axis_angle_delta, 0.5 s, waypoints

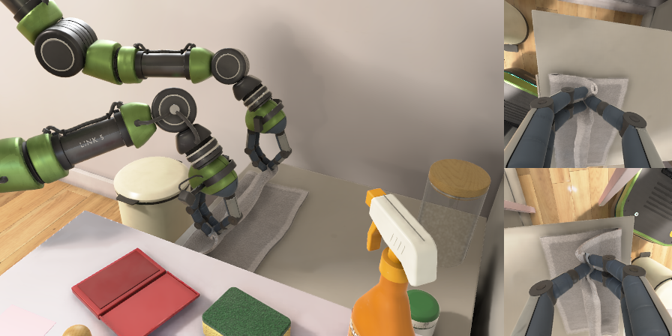R 348 -344 66, 0 0 -100, -48 88 0, 0, tips 0 -6 141, 12 9 145, -12 8 144. L 557 -229 67, 5 -9 -99, 48 -87 10, 0, tips 0 5 141, 12 -8 144, -12 -8 144. Camera 21 -938 639, 47 69 -55, 82 -57 0

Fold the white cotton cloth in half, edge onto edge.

right position: 2.1 -3.0 -0.8; rotation: -0.53 -0.85 -0.01 0.4; thumb: 0.0 2.3 -1.5; index: 0.0 -2.1 -1.1; middle: 0.0 -2.0 -1.0
left position: 1.9 -3.3 -0.8; rotation: -0.87 -0.49 0.11 4.1; thumb: 0.0 -2.1 -1.4; index: 0.0 2.0 -1.1; middle: 0.0 2.0 -1.1
